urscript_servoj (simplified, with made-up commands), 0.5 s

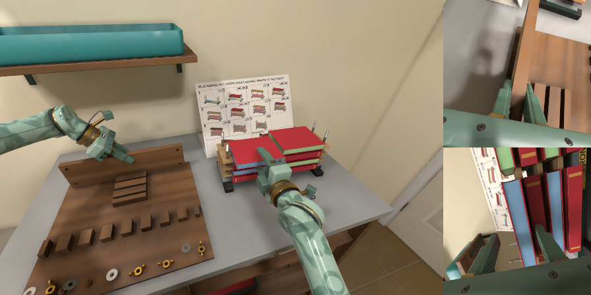R joints 27 -4 -30 98 14 -34 -81, 602 49 143, 85 52 -6, -5 -3 -100, 56. L joints 86 75 -91 71 -70 71 -93, 536 477 95, 37 -52 -77, -82 -58 -1, 18. Torso joints 312. Base. Head 18 37. Camera 160 28 512, 76 24 -60, 31 -95 0
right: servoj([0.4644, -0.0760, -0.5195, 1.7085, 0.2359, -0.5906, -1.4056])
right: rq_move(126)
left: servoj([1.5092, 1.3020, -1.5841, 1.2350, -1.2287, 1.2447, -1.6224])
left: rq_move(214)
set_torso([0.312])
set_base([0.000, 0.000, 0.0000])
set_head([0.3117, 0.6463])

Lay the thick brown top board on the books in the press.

right: servoj([0.4578, -0.1218, -0.4886, 1.7799, 0.2422, -0.7037, -1.3895])
left: servoj([1.5359, 1.5398, -1.5601, 1.6851, -1.3578, 0.9721, -1.3700])
left: rq_move(255)
set_base([0.000, 0.000, 0.0001])
set_head([0.3142, 0.6464])
